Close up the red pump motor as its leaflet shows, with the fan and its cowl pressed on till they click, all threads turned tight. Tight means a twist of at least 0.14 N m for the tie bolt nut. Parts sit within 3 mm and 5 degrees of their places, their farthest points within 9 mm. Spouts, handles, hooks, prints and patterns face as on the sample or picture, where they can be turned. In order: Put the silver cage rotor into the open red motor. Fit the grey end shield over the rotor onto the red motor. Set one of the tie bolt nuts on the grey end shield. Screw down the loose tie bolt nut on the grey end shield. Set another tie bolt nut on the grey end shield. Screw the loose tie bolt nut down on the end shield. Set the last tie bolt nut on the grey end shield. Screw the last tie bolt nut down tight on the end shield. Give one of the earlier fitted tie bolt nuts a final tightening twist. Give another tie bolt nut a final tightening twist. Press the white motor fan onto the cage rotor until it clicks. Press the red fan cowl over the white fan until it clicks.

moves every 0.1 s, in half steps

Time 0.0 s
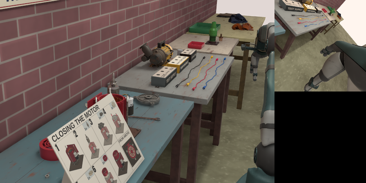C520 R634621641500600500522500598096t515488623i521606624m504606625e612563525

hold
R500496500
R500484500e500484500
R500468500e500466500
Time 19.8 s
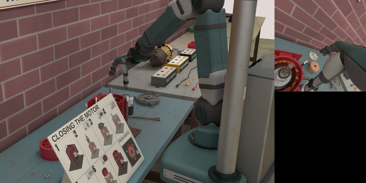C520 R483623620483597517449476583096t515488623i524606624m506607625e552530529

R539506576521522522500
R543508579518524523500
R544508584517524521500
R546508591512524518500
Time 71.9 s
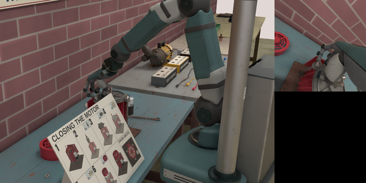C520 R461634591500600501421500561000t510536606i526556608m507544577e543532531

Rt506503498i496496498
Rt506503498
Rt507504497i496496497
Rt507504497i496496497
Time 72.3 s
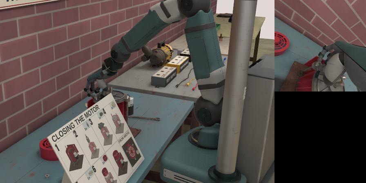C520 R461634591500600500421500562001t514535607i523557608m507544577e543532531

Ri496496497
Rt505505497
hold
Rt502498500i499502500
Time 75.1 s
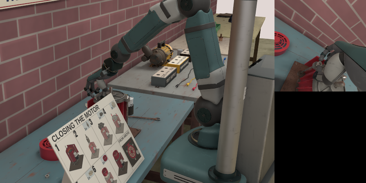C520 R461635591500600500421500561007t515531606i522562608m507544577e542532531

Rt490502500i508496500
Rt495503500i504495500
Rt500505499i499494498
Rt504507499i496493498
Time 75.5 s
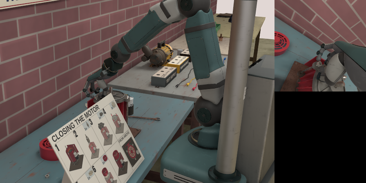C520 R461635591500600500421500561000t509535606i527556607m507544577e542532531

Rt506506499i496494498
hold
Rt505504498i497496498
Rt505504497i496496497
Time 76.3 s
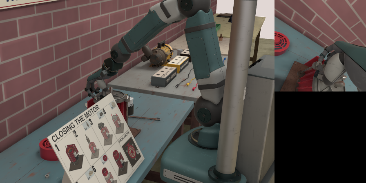C520 R461635591500600500421500561001t515535606i521558608m507544577e542532531

hold
Rt502499500i499500500
Rt502498500i499502500
Rt502497500i499505500
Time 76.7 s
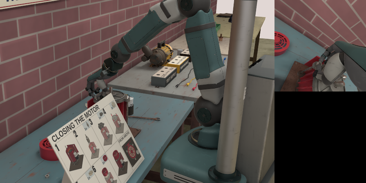C520 R461635591500600500421500561004t519533606i518559608m507544577e542532531

Rt500498499i501504499
Rt495499500i504502500
Rt491501500i508499500
Rt489502500i509496500
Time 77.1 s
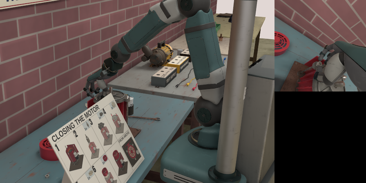C520 R461635591500600500421500561007t514532606i522562608m507544577e542532531

Rt493503500i506496500
Rt498504499i501495499
Rt503506499i497493498
Rt505507499i496492498
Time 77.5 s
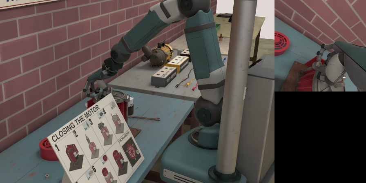C520 R461635591500600500421500561000t509536606i527555607m507544577e542532531

Rt505505499i497495498
Rt505504499
Rt506503498i496496497
Rt506503498i495496497
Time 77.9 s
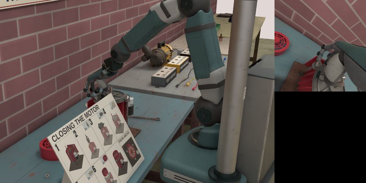C520 R461635591500600500421500561000t511535606i525556608m507544577e543532531

Rt507504498i495496497
Ri496496497
Rt506505497i497495497
Rt505505497i498495497
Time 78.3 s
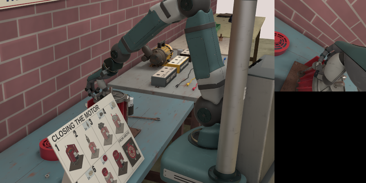C520 R461635591500600500421500561002t517534606i520558608m507544577e542532531

hold
Rt502499500i499501500
Rt502497499i499504499
Ri499505499
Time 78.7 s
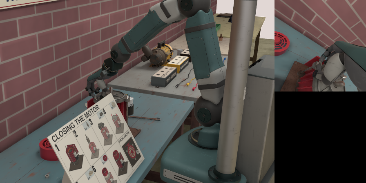C520 R461635591500600500421500561005t519532606i518560608m507544577e542532531

Rt498498500i503503500
Rt492500500i507500500
Rt489502500i510497500
Rt490502500
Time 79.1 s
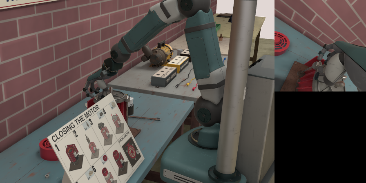C520 R461635591500600500421500561005t510532606i527560608m507544577e542532531

Rt496503500i503495499
Rt501506500i498494499
Rt505508499i496492498
Rt506506499
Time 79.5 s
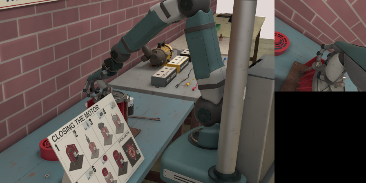C520 R461635591500600500421500561000t509537606i527555607m507544577e542532531

Rt505504499
Rt505503498i496496498
Rt506503498
Rt506503497i495496497
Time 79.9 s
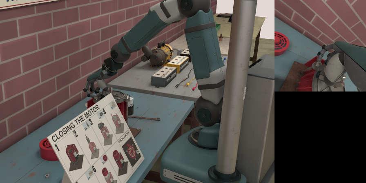C520 R461635591500600500421500561000t512535607i525556608m507544577e542532531

Rt507504497i496496497
Rt506504497i496496497
Rt506505497i497495497
hold
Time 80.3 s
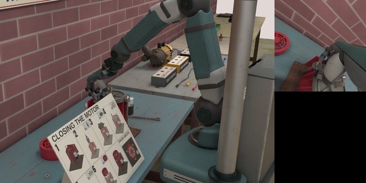C520 R461635591500600500421500561002t517534606i519558608m507544577e542532531

Rt502499500i499500500
Rt502498500i499503500
Rt502497499i500505499
Rt499498499i501504499
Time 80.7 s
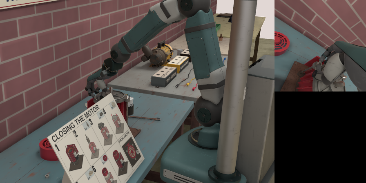C520 R461635591500600500421500561006t519532606i518561608m507544577e542532531

Rt494499500i505501500
Rt490501500i509498500
Rt490502500i509496500
Rt494503500i505496500
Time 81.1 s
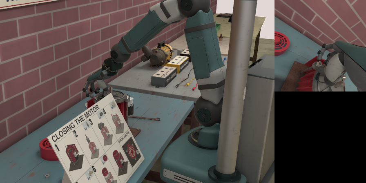C520 R461635591500600500421500561004t509533606i528560608m507544577e542532531

Rt499505500i500495499
Rt503507499i496493498
Rt505507499i496493498
Rt505504499
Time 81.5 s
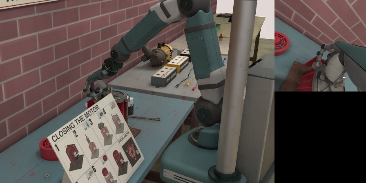C520 R461635591500600501421500561000t509537606i526555607m507544577e542532531

Ri497496498
Rt506503498i496496498
Ri495496497
Rt507504497i496496497
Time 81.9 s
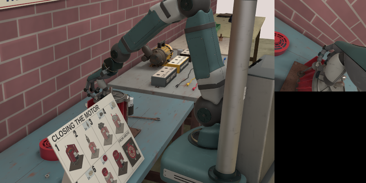C520 R461635591500600500421500561001t513535607i523557608m507544577e542532531

Rt506504497i496496497
Rt506505497
Rt505505497i498495497
hold
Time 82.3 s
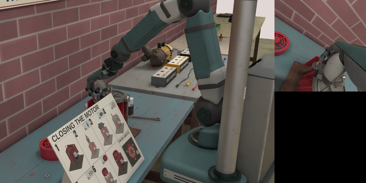C520 R461635591500600500421500561002t517534606i519558608m507544577e542532531

Rt502498500i499502500
Rt502497500i499505500
Rt501497500i500505500
Rt497498500i504503500
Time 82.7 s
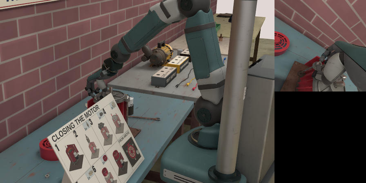C520 R461635591500600500421500561007t519531606i518562608m507544577e542532531

Rt492500500i508499500
Rt489502500i510496500
Rt491503500
Rt497504500i502495499
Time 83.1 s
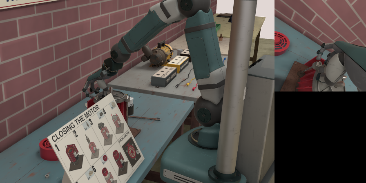C520 R461635591500600500421500561003t508533606i529559608m507544577e542532531

Rt502506499i497493498
Rt505507498i495492497
Rt505505499
Rt505504499
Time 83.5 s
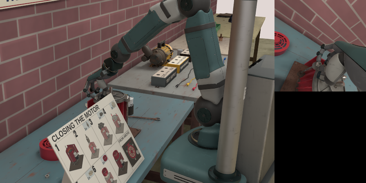C520 R461635591500600501421500561000t509536606i527555608m507544577e542532531

Rt505504498i496496497
Rt506503498
Rt506503497i495496497
Rt507504497i496496497
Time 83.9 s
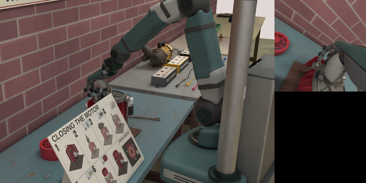C520 R461635591500600500421500561001t514535606i523557608m507544577e542532531

Rt506504497i496496497
Rt505505497
Rt504505498
Rt502499500i499501500
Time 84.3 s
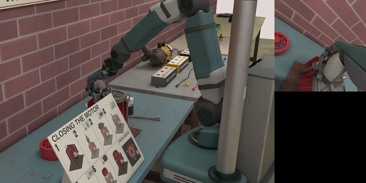C520 R461635591500600500421500561002t518534606i519558608m507544577e542532531

Rt502498500i499504500
Rt502497500i499505500
Rt499498500i502503500
Rt494499500i506500500
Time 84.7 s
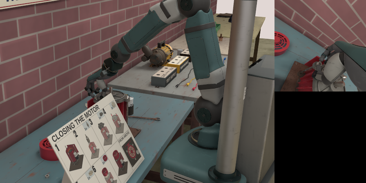C520 R461635591500600500421500561007t518531606i520562608m507544577e542532531

Rt489501500i509497500
Rt490502500i508496500
Rt495503499i504496499
Rt500505499i499494498
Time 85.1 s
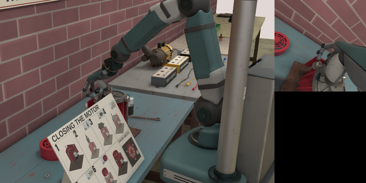C520 R461635591500600500421500561003t508533606i528559608m507544577e542532531

Rt504507499i496493498
Rt506506499i496494498
hold
R500502500i497496498
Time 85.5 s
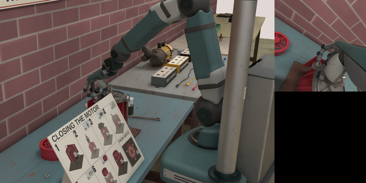C520 R461634591500600500421500561000t510536606i526556608m507544577e543532531

Rt505504498i496496497
Rt506504498i496496497
Rt507504497i496496497
Rt507504497i496496497
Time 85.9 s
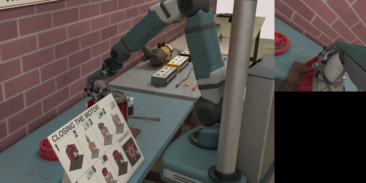C520 R461635591500600500421500561001t514535606i522557608m507544577e542532531

Rt506505497i496495497
hold
Rt502499500i498500500
Rt502498500i500502500
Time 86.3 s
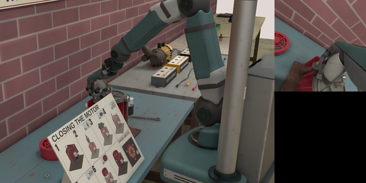C520 R461635591500600500421500561002t518534606i518558608m507544577e542532531

Rt502497500i499505500
Rt500498499i501504499
Rt495499500i504502500
Rt491501500i509499500
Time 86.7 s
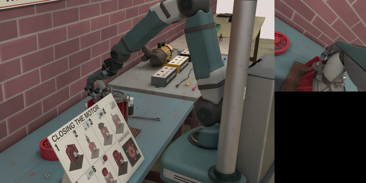C520 R461635591500600500421500561007t516531606i521562608m507544577e542532531

Rt489502500i509497500
Rt493503500i506496500
Rt498504500i501494499
Rt503506499i497493498
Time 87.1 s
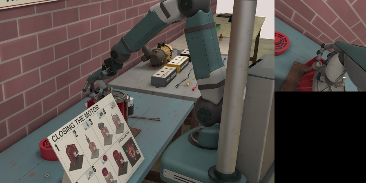C520 R461635591500600500421500561002t508534606i528558608m507544577e542532531

Rt505507498i495492497
Rt505505499i496495499
Ri497496498
Rt506504498
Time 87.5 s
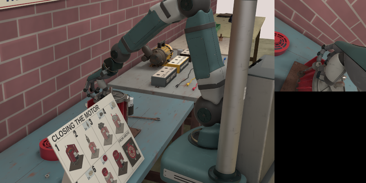C520 R461635591500600501421500561000t510536607i525556608m507544577e542532531

Rt506504497i497496497
Rt507504497i496496497
Ri495496497
Rt506505497i496496497
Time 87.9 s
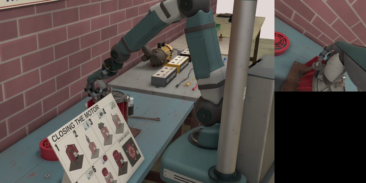C520 R461635591500600500421500561001t515535606i521557608m507544577e542532531

Rt505505497
Ri499495497
Rt502499500i499501500
Rt502497500i499504500
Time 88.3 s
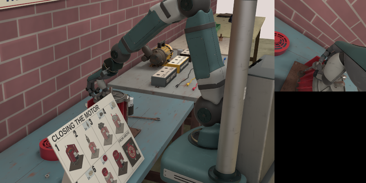C520 R461635591500600500421500561003t518534606i518559608m507544577e542532531

Ri500505500
Rt498498499i503503499
Rt493500500i507500500
Rt489501500i509497500
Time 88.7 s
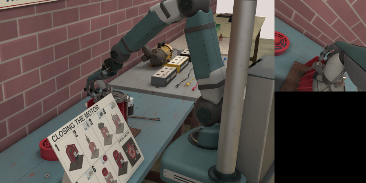C520 R461635591500600500421500561006t514532606i523562608m507544577e542532531

Rt490502500i507497500
Rt496503500i503495499
Rt502506499i499494498
Rt505508499i496492498
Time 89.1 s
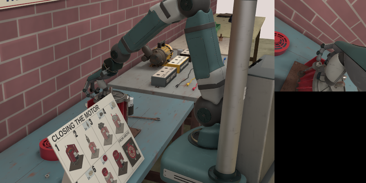C520 R461635591500600500421500561000t509536606i527555607m507544577e542532531

Rt505506499
Rt505504499i497496499
Ri496496498
Rt506504497
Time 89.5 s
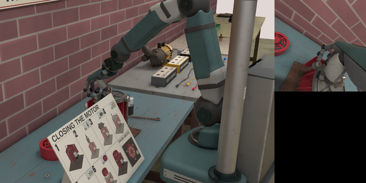C520 R461635591500600501421500561000t511535607i525556608m507544577e542532531

Rt506504497i496496497
Rt507504497i496496497
Rt506505497i496496497
Rt506505497
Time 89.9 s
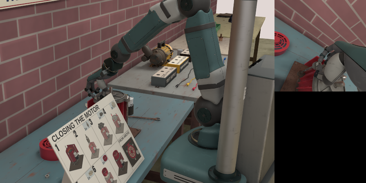C520 R461635591500600500421500561001t516534606i520558608m507544577e542532531

Ri498495497
Rt502499500i498500500
Rt502498499i499503499
Rt502497499i500505499
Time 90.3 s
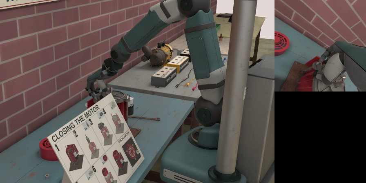C520 R461635591500600500421500561004t519533606i518559608m507544577e542532531

Rt499498500i501504500
Rt494499500i505502500
Rt490501500i509498500
Rt490502500i509496500
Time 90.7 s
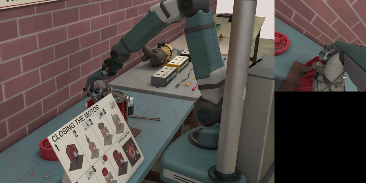C520 R461635591500600500421500561006t512532606i525561608m507544577e542532531

Rt494503500i505495500
Rt499505500i500494499
Rt503507499i496493498
Rt505507499i496493498
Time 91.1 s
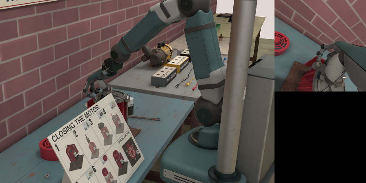C520 R461635591500600500421500561000t509536606i527555607m507544577e542532531

Rt505504499i497496499
Ri497496498
Rt506503498i496496497
Rt506504497i496496497
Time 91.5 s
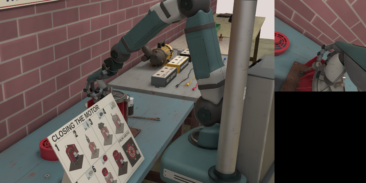C520 R461635591500600500421500561000t511535607i525556608m507544577e542532531

Rt507504497i496496497
Rt507504497i496496497
Ri496496497
Rt505505497
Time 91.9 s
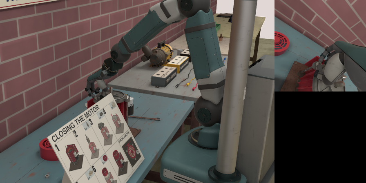C520 R461635591500600500421500561001t516535606i520558608m507544577e542532531

hold
Rt502498500i499502500
Rt502497500i499505500
Rt501497500i500505500
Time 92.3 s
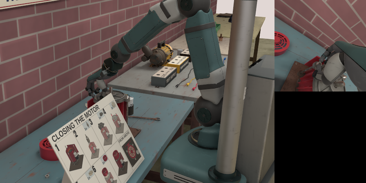C520 R461635591500600500421500561004t519533606i518560608m507544577e542532531

Rt497498500i504503500
Rt492500500i508499500
Rt489502500i510496500
Rt491503500
